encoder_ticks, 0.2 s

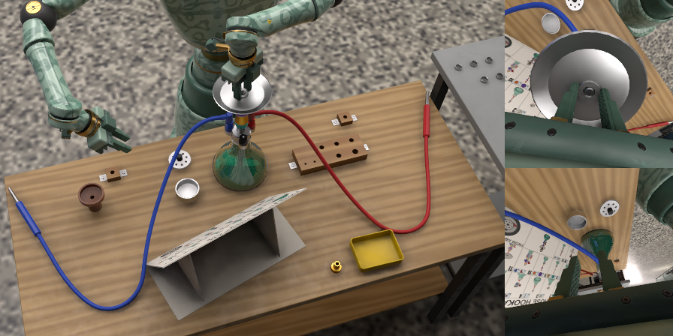R joints 66 73 -72 81 147 -87 120, 460 -397 254, 6 61 -79, -99 10 1, 27. L joints 101 -4 -86 69 132 -118 146, 477 -74 381, 2 1 -100, -55 84 0, 31. Torso joints 368. Base. Camera 1531 -436 1719, -51 19 -84, 31 95 3
2804,2874,1231,2969,3719,1055,3411,27,3196,1999,1075,2828,3552,701,3712,31,368,0,0,2048

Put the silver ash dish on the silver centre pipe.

2804,2874,1231,2969,3719,1055,3411,27,3186,2001,1072,2833,3539,709,3709,21,368,0,0,2048
